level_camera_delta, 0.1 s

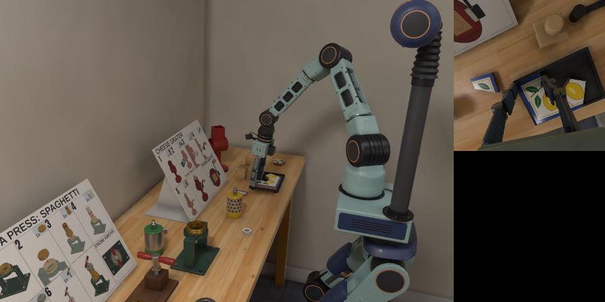R 148 739 1682, -13 99 6, 45 0 89, 58. Base. Camera 782, 1 34 94, 100 -3 0

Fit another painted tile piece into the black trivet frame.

R500501499499500500510 B500500500
